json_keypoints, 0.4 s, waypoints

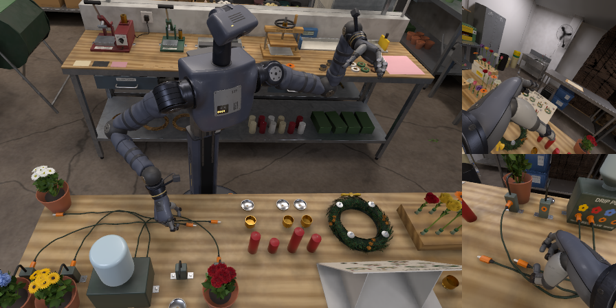R 344 -318 51, 14 49 -86, 85 -51 -15, 16, tips 18 25 107, 18 69 108, 6 43 74, -10 40 66, -22 39 59. L 387 381 606, 48 -78 -40, -88 -44 -20, 96, tips 15 12 123, 21 -106 124, 4 -106 125, -13 -107 122, -28 -104 102. Base. Camera 993 -514 1114, -60 38 -71, 48 88 7
{"right": {"points": [326.8, -376.6, 154.3, 328.8, -308.7, 53.8, 359.1, -326.7, 48.6], "thumb": [17.5, 25.5, 106.8], "index": [17.6, 69.0, 107.6], "middle": [6.3, 43.3, 74.1], "ring": [-9.8, 39.9, 65.9], "little": [-21.6, 39.2, 59.4]}, "left": {"points": [329.2, 474.6, 653.3, 335.6, 355.3, 594.2, 437.5, 405.9, 616.9], "thumb": [15.0, 12.0, 123.1], "index": [21.1, -105.6, 124.2], "middle": [4.0, -106.2, 125.3], "ring": [-12.6, -106.9, 121.5], "little": [-28.1, -104.4, 102.2]}, "base": [0.0, 0.0, 0.000]}

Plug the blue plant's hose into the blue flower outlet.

{"right": {"points": [327.3, -367.0, 152.9, 324.8, -299.0, 52.5, 356.2, -314.4, 47.5], "thumb": [17.0, 25.2, 106.8], "middle": [6.0, 43.3, 74.7], "ring": [-9.8, 40.0, 66.3], "little": [-21.4, 39.3, 59.8]}, "left": {"points": [329.4, 474.6, 653.2, 335.8, 355.4, 594.1, 437.7, 405.9, 616.8]}, "base": [-0.1, 0.0, 0.000]}
